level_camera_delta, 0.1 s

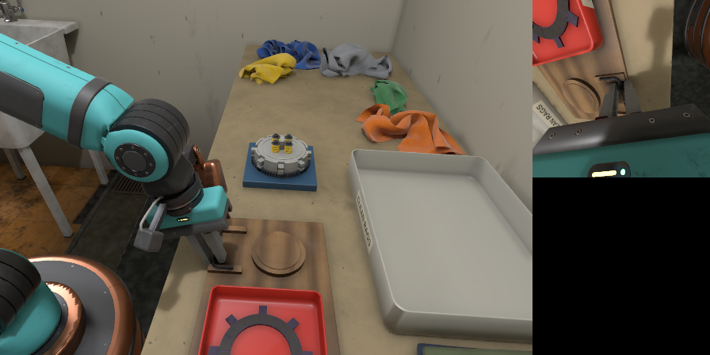R -70 435 356, 31 95 -2, -95 31 6, 13. Camera 460, 2 61 79, 100 -4 0

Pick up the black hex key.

R500500500500500500487
